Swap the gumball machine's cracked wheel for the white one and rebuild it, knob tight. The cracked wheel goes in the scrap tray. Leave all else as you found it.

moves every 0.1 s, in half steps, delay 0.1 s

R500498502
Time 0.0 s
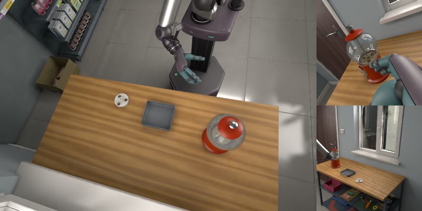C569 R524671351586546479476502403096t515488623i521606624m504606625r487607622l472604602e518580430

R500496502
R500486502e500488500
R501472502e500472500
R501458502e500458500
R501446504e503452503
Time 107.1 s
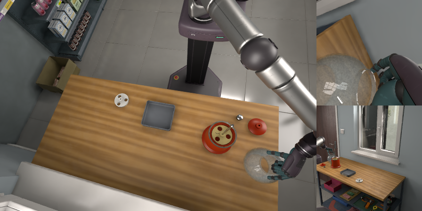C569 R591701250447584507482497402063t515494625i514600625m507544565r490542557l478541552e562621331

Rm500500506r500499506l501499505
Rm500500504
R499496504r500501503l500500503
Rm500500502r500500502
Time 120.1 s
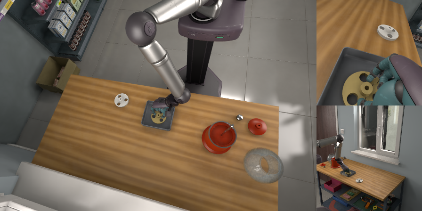C569 R469730317487594469408501539024t516520624i515573625m507544567r490542559l478541554e472604351

R500500502t499498500i499503500m500500506r500499506l501499505
R500498502t500506500i500497500r500500503l500500502
R499478504t501512499i501491499m500500499r500500499l500500499
R499454504t501516498i502487498m500500497r500500497
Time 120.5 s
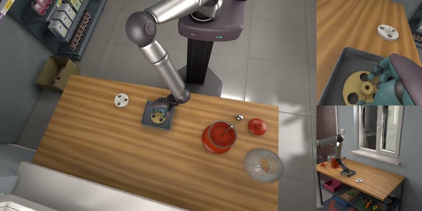C569 R469729317488594470408501539024t515520624i515575625m507544574r490540566l479539559e472604351

R481432512500506502500i501489498m500500497r500500497l501500497
R457428522500512502500t499494501i499504501m500500502r500500502l500500502
R425444535500518500500i499507502m500500502r500500502l500500502
R402470546500522500500m499500502r500500502e465470557
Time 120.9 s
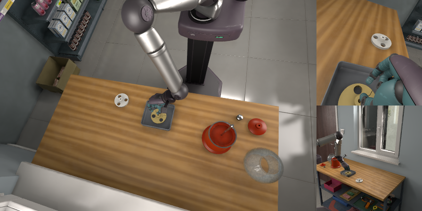C569 R464718319485594470410500543013t515527623i516568624m507544572r490540564l479539558e471595355

R388490553498526500500m499500501r500500501l500500501e459488558
R385496556498528501500m500500501e462494554
R385496556500528502500e467498550
R385496556500526502500e469500550
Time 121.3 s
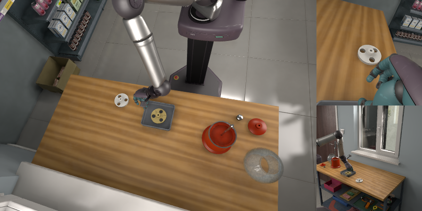C569 R443716329481594472418500558021t515522624i515571625m506544574r490540566l478539560e465590366

R386496554500526500500e470504548
R385498556500528500500e470508546
R392508552500526500500
R404520546500524502500
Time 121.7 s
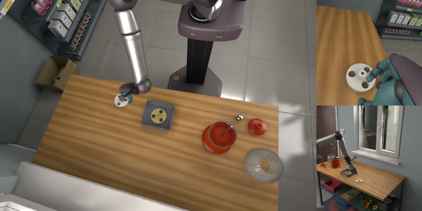C569 R422715339476594476429500571021t515522624i515571625m506544574r490540566l478539560e459591375

R434536533500516502500
R464546520
R490536508
R500518502
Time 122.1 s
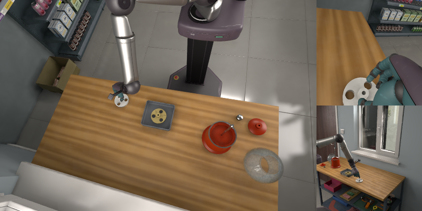C569 R410722344474594478436500577021t515522624i515571625m506544574r490540566l478539560e455598378

hold
hold
hold
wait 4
R503512505
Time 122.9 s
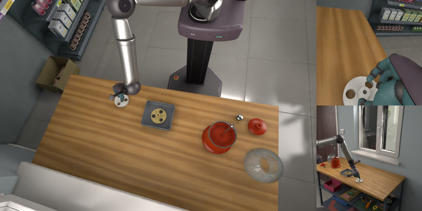C569 R410724344473594478436500577021t515522624i515571625m506544574r490540566l478539560e454600377

R501528506
R501536506
R501532504
R501520502
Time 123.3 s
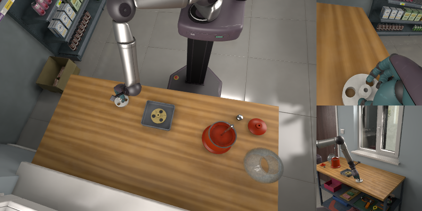C569 R410729345474594478436500577021t515522624i515571625m506544574r490540566l478539560e454603377

R501508502
hold
Rt500505500i499495500
Rt500512500i500489500
R501502502i501489500
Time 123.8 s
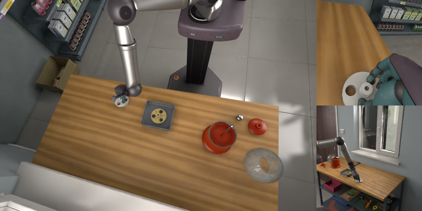C569 R410730345473594478436500577020t515522624i515570625m506544574r490540566l478539560e454605376

Rt500509500i501495500
Rt499502499i500496499
Rt500506497i501492497m500500498r500500499l501500499
Rt500511496i502487495m500500497r500500497l501500497
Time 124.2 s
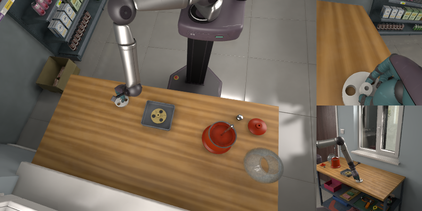C569 R410730345473594478436500577010t516529625i515564626m506544574r490540566l478539560e453605376

Rt500513497i502487496m500500497
Rt500512497m500500497r500500497l501500497
Rm500500497r500500497
Rm500500497r500500497l500500498
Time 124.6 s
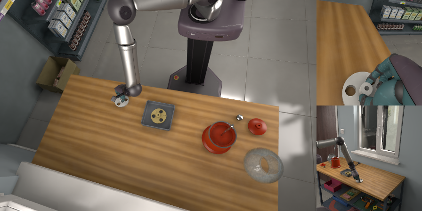C569 R410731345473594478436500577009t516529624i515563625m507544570r490540562l479539556e453605376

Rm500500497r500500497l500500498
hold
Rm500500497r500501497l500501498
R501498502
R501484502m500500497l500501498
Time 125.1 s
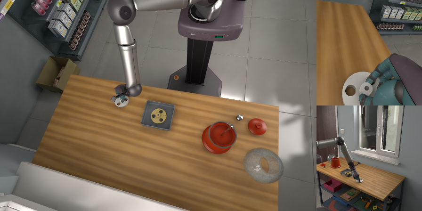C569 R410731345473594478436500577009t516529624i515563625m507544566r491541558l479540553e453605376

R502466500m500501498r499501499
R509436498t501508498i501492498m500501498l500501499
R518414494t501504499i501495499m500501500r499502500e514430518
R544406482500492500500t501505499i501494498m500500501l500501500e523420514
